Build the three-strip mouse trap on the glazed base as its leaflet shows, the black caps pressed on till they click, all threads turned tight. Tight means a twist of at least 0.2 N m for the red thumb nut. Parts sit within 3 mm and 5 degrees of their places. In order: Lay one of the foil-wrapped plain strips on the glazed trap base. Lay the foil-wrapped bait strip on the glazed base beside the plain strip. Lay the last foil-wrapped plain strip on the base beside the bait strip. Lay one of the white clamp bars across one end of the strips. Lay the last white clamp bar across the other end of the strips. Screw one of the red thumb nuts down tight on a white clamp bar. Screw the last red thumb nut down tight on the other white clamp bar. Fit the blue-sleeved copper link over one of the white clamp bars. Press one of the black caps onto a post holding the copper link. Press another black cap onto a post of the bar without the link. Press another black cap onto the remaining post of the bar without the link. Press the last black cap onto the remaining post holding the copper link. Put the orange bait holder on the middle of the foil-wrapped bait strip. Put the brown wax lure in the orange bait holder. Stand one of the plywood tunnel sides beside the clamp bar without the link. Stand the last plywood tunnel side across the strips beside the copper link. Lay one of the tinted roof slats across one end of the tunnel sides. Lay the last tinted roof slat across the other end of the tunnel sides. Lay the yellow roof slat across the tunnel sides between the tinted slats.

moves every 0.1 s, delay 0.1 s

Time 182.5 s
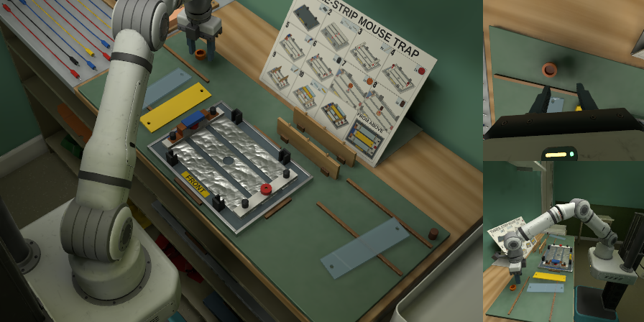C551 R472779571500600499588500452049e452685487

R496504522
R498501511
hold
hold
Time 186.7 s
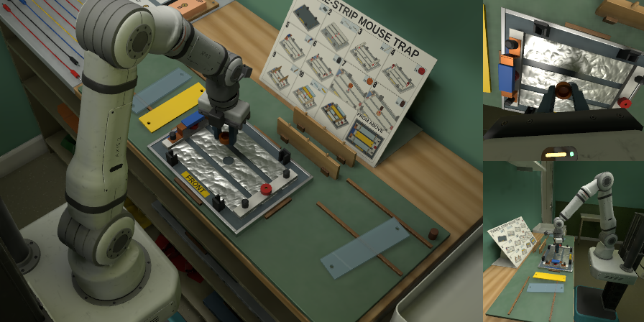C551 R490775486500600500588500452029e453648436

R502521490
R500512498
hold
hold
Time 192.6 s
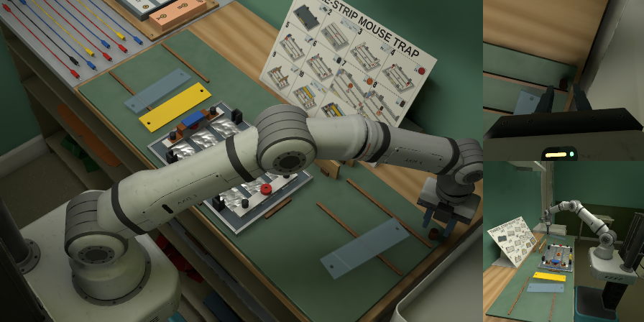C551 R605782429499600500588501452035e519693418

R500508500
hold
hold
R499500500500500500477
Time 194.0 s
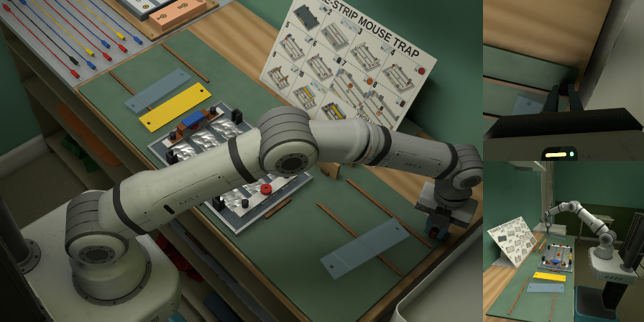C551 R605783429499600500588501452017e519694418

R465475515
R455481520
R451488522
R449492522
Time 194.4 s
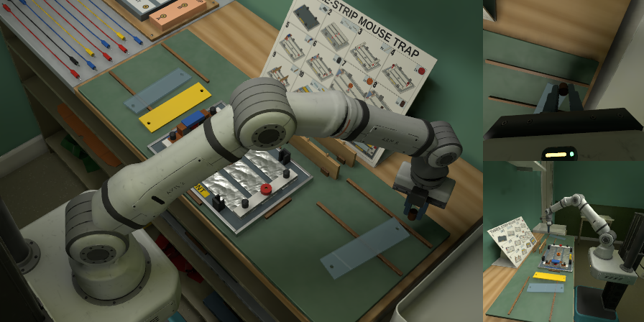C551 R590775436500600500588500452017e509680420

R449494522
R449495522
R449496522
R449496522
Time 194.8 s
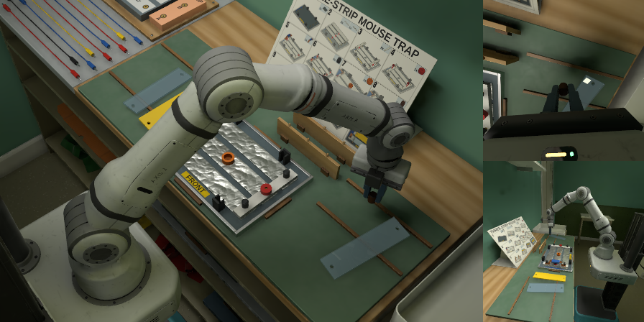C551 R569773446500600500588500452017e495666424

R449495522
R449495522
R449495522
R449496522
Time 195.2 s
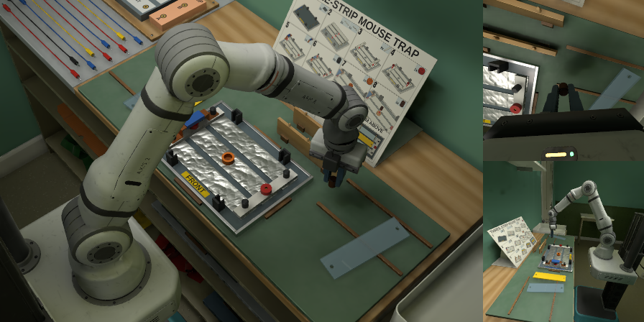C551 R548771456500600500588500452017e481657427

R449496522
R450495523
R450495523
R449496522
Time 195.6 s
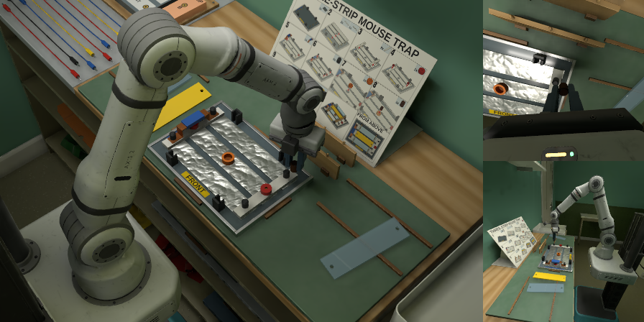C551 R527769465500600500588500452017e468651428

R449496522
R449497522
R450501522
R453509521
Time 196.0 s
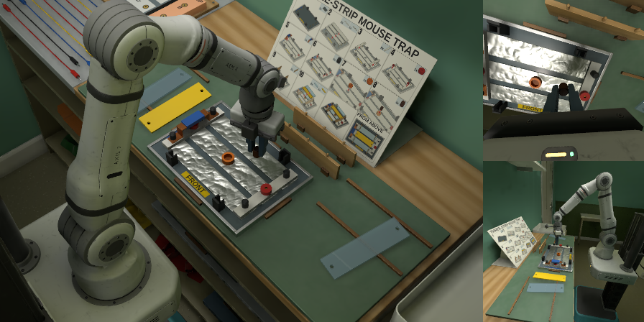C551 R506768475500600499588500452017e457647428

R460516518
R475519512
R489518505
R497512501500500501500
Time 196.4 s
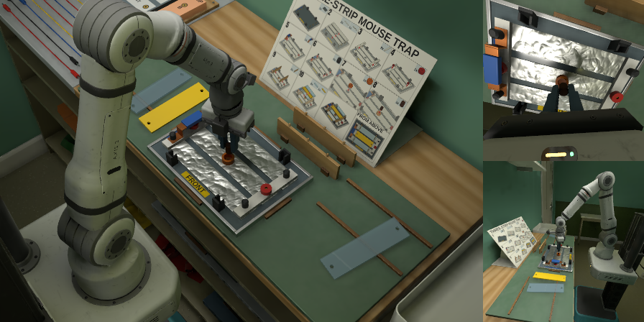C551 R492774481500600499588500452017e452647432

hold
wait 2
R500500500
R500501500
R499503500
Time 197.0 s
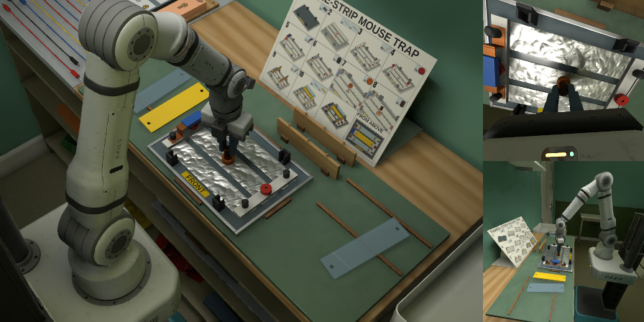C551 R491776481499600500588500452017e454648434

R499504500
R500505500
R500505500
R500505500
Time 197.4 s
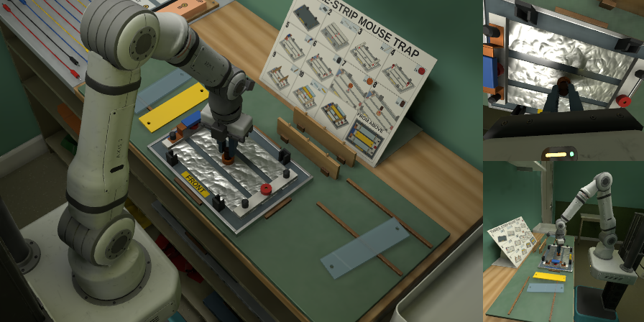C551 R491778481499600499588500452017e454649435

R500505500
R500505499
R500505499
R500504500
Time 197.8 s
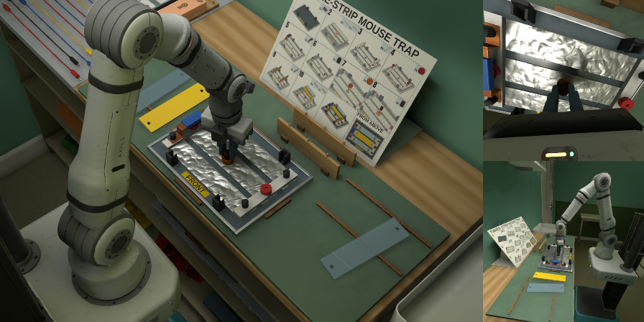C551 R491780481499600499588500452017e456649437

R500503500
hold
hold
hold
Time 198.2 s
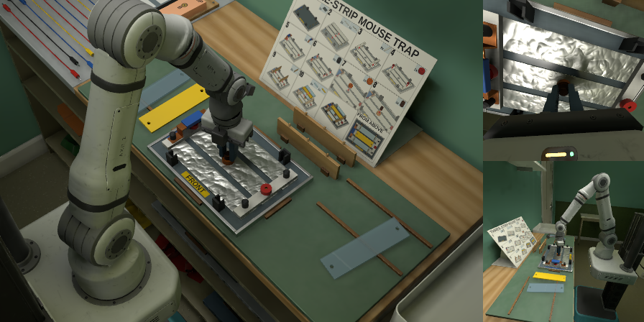C551 R491782481499600499588500452017e456650437

R500500500500500500513
hold
hold
hold
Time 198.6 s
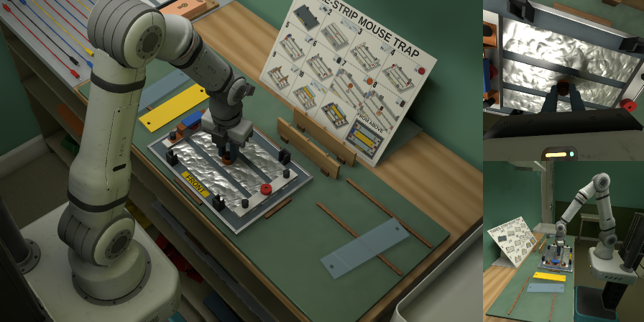C551 R491782481499600500588500452025e456650437

hold
hold
R500491500500499500500
R503483501500497500500
R513482502500491500500
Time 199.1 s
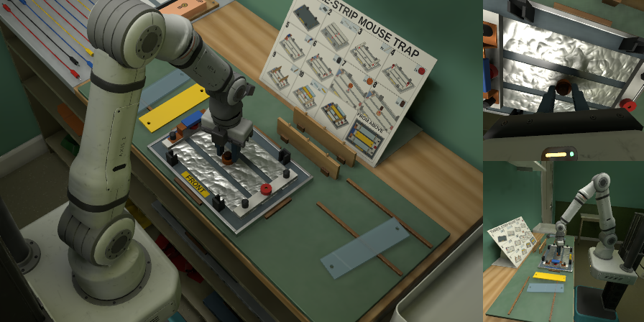C551 R491781481499600499588500452030e456649437

R524487504500483500496
R533491506500477500500
R536494506500474500500
R538495506500472500500
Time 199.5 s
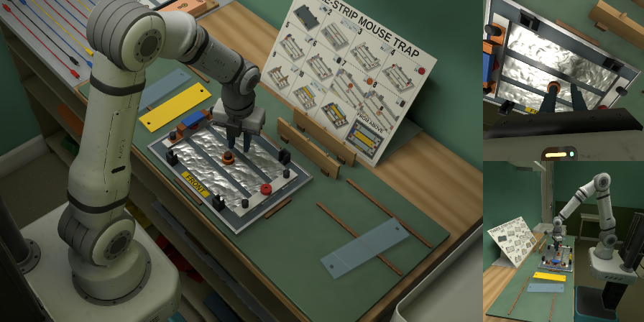C551 R500774483499600500596501472026e457649435

R539496506500472499500
R538496506500472499500
R537496506500472499500
R538496507500473500500
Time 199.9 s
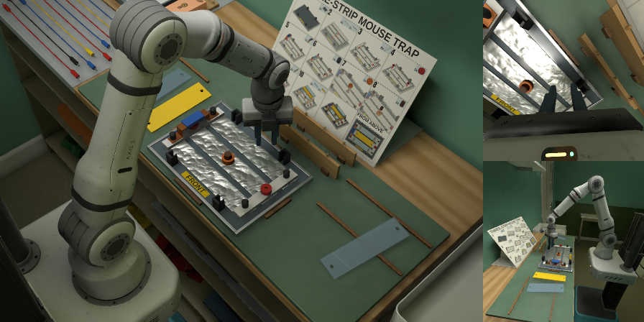C551 R516773485499600500599501513026e465653438

R538496507500473500500
R536496506500474499500
R533496505500476499500
R525497504500481500500
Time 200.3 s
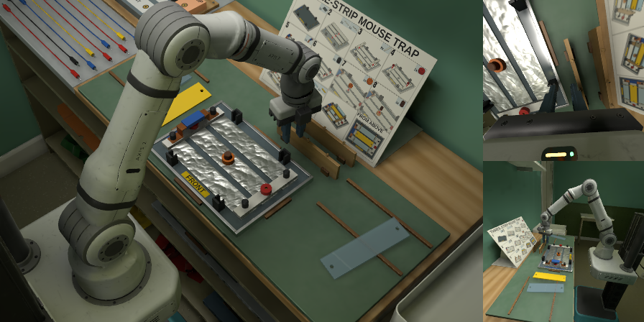C551 R532771487499600499587501549026e474658441

R517498503500487500500
R508499501
hold
hold
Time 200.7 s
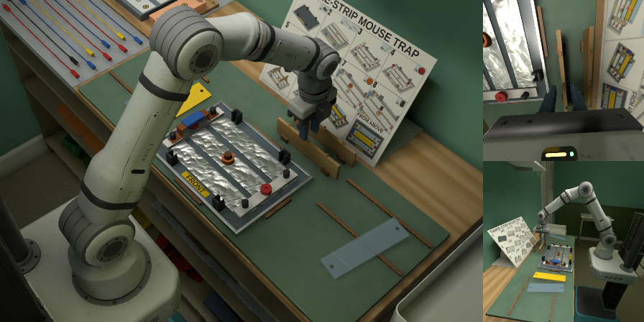C551 R539770488499600499575501566026e478661442

hold
R500508500
R499517500501499500500
R499523500
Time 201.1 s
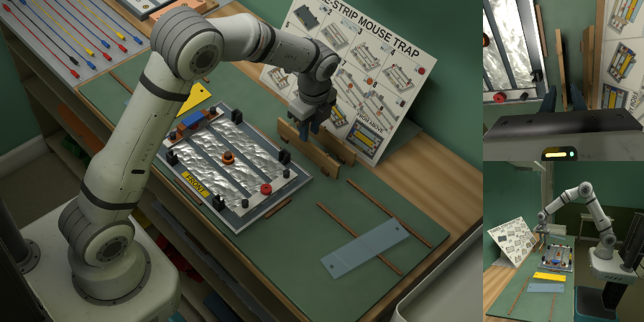C551 R539772488500600499575501566026e479661442

R500524500500500500500
R500520500
R500515500
R500508500
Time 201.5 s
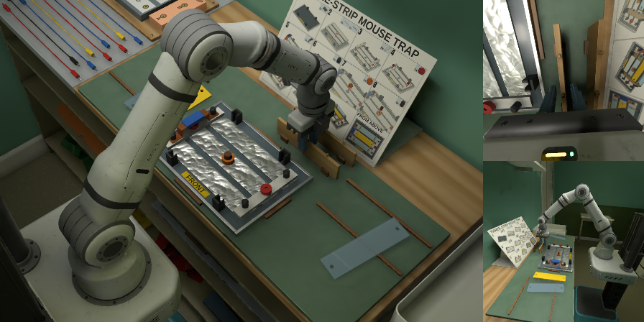C551 R539781489499600500575501566026e482664445

hold
hold
R499499500500500500474
hold
hold
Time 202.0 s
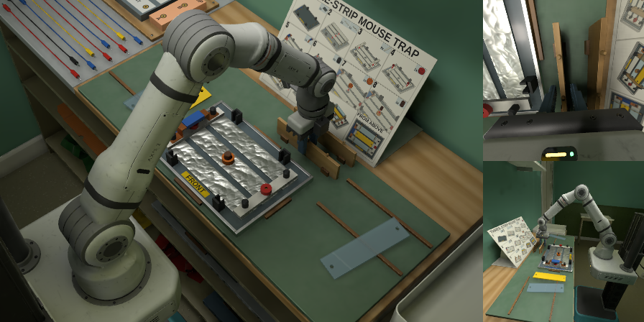C551 R539782489499600500575501566026e483665446

hold
hold
hold
hold
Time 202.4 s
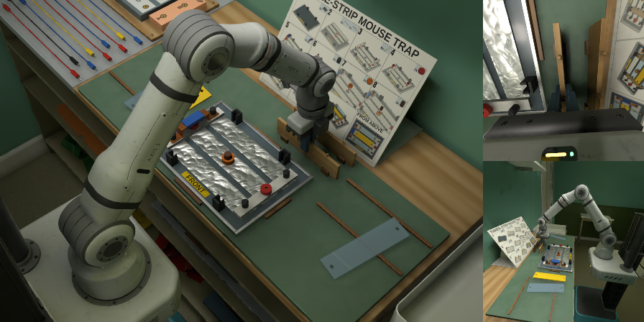C551 R539782489499600500575501566007e483665446

hold
R500493500
R500486500
R499479500500501500500
R498475499500503500500
R492472494500511500500
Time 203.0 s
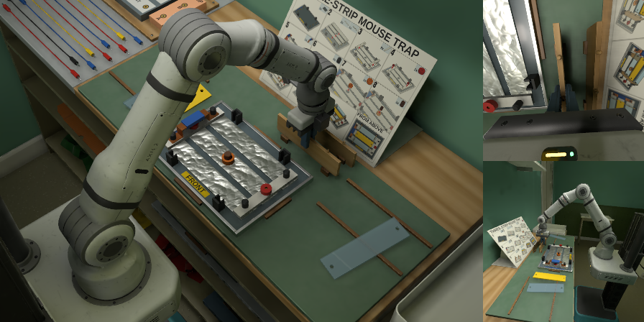C551 R539778489499600500575501566007e481663444

R486472489500520500500
R481479486500525500500
R480488486500526500500
R480495485500527500500
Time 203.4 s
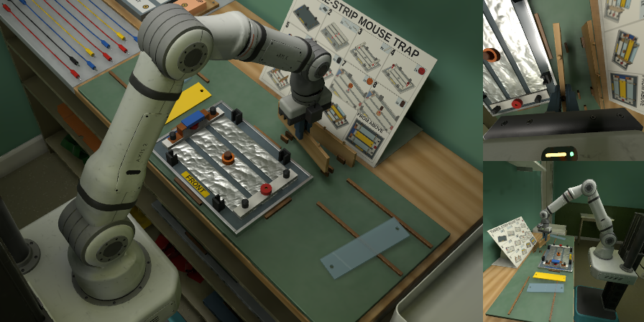C551 R534767485500600500589500545007e473657439

R480497485500527500500
R480498485499527501500
R480499485499527501500
R481499485500527500500
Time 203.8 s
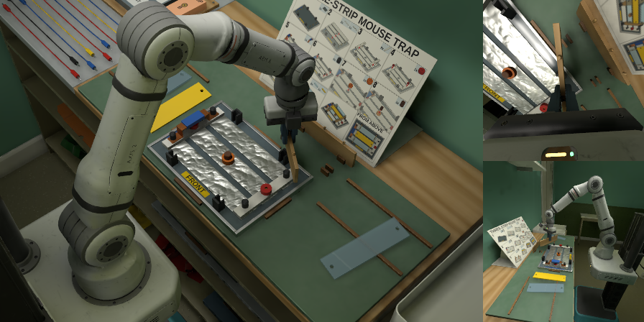C551 R525766479500600500600500508007e467652434

R480499485500527500500
R480499485500527500500
R480500485500527500500
R480499485500527501500
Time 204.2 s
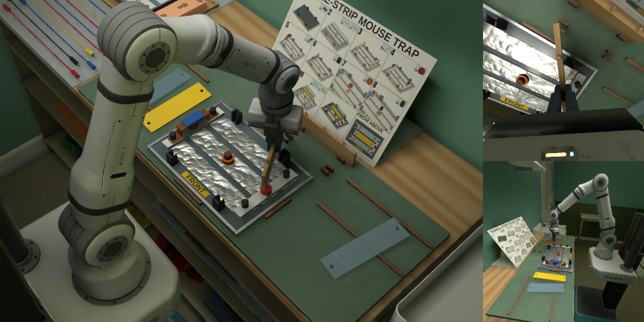C551 R517765473500600500595500469007e461649429

R480499485500527501500
R482501486500525500500
R484504488500521500500
R489508492500515500500
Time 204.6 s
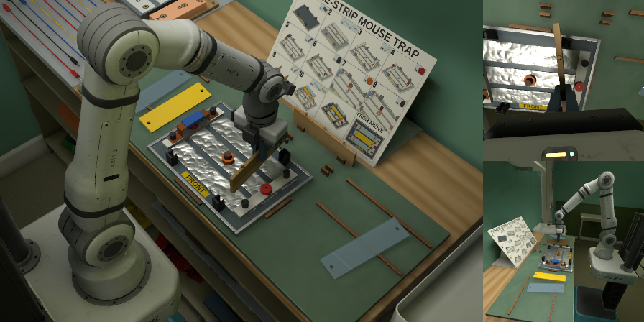C551 R509766467500600500576500435007e454646424

R494511496500508500500
hold
R499502500500501500500
R500500500
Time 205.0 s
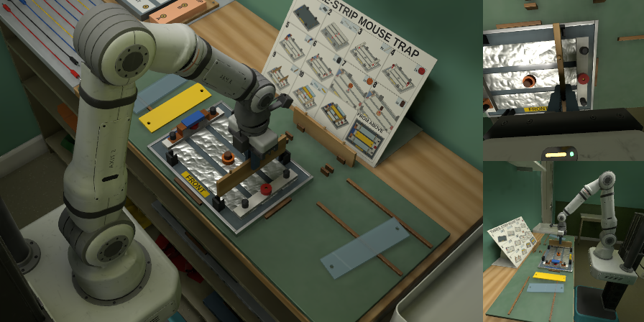C551 R506769465500600500566500425007e454646424

hold
hold
hold
hold
R500502499
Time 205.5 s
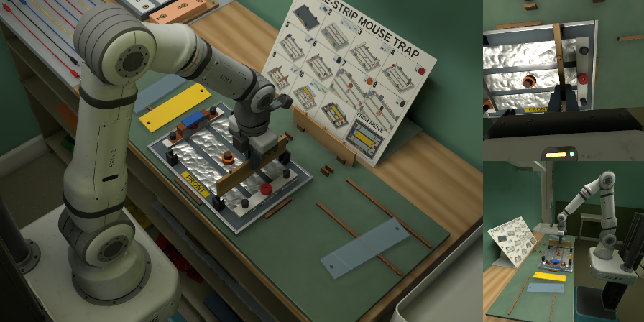C551 R506769465500600500566500425007e454646424

R500504499
R500505500
R500505500
R500505500
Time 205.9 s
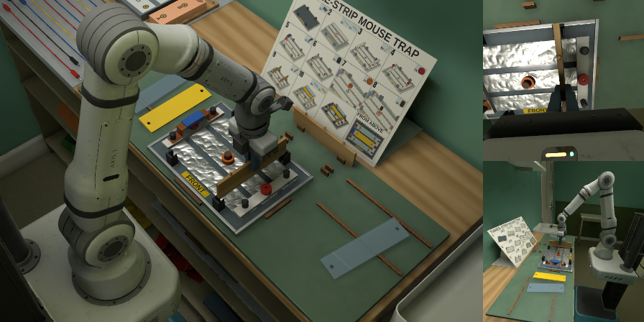C551 R506771465500600500566500425007e455646425

R500505500
R500505500
R499505500
R499505500
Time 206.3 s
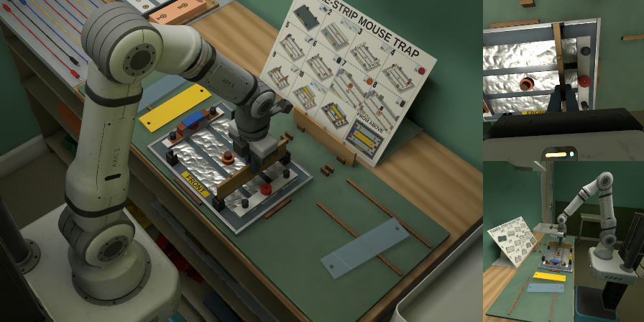C551 R506773465500600500566500425007e456647426

R500505500
R500506500
R500506499
R500505499
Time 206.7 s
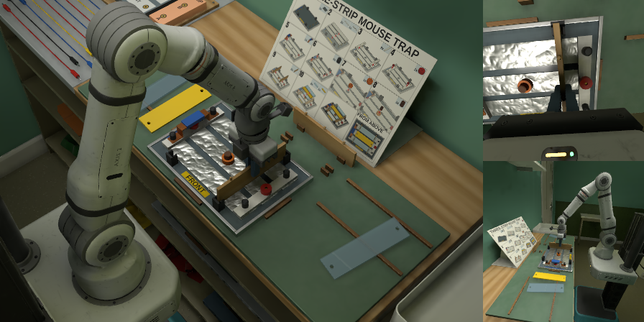C551 R506776465500600500566500425007e458647427

R500504500
R500505500
R500504500
R500502500
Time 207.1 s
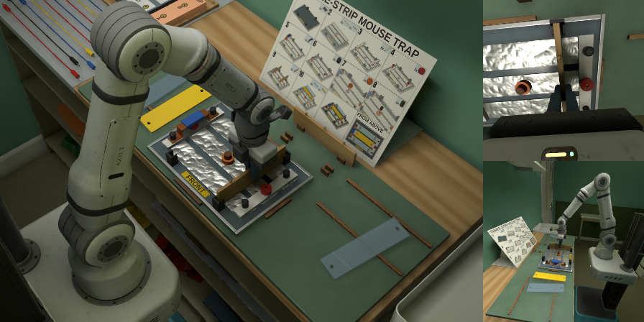C551 R506778465500600500566500425007e459648428

hold
hold
R500500500500500500513
hold
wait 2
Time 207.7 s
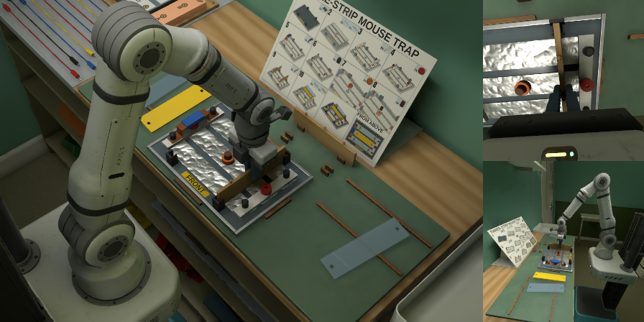C551 R506778465500600500566500425015e460648428

hold
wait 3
R500489500
R500477500
R502472502500502500500
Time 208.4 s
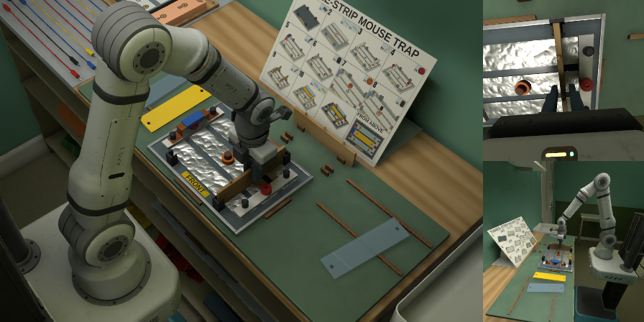C551 R506777465500600500566500425020e459648428

R506475505500506500500
R515484511500514500500
R522492517500522500506
R527498521500527500500
